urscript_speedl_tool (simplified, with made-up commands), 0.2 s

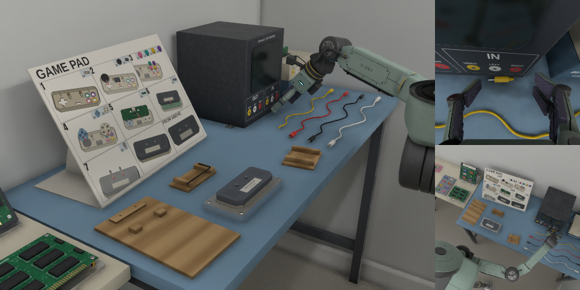R 204 458 1353, -50 77 40, 54 -10 84, 92. Base. Camera 487, 0 41 91, 100 0 0

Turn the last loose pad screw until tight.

speedl(in_tool([0.008, 0.001, 0.024, -0.01, -0.07, -0.01]), a=5)
rq_move(60)
set_base([0.000, 0.000, 0.00])
